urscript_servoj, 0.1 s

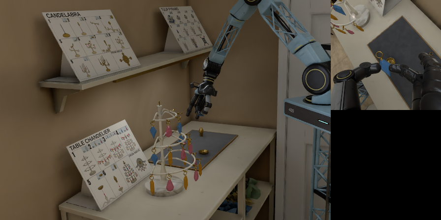R joints 68 38 3 110 38 44 -7, 427 -501 232, 39 24 -89, 7 -97 -23, 18, tips 0 -24 158, 30 95 176, 0 17 161, -30 95 176. Torso joints 652. Base. Camera 1190 1319 788, -29 -92 -26, -95 31 -5
servoj([1.1850, 0.6551, 0.0532, 1.9129, 0.6667, 0.7593, -0.1268])
rq_move(225)
set_thumb([0.000, -0.024, 0.158])
set_index([0.030, 0.095, 0.176])
set_middle([0.000, 0.017, 0.161])
set_ring([-0.030, 0.095, 0.176])
set_torso([0.652])
set_base([0.000, 0.000, 0.0000])

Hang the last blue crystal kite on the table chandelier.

servoj([1.2071, 0.6243, 0.1455, 1.9711, 0.7758, 0.7537, -0.1791])
rq_move(250)
set_thumb([0.000, -0.017, 0.155])
set_middle([0.000, 0.008, 0.156])
set_ring([-0.030, 0.096, 0.176])
set_base([0.000, 0.000, 0.0003])
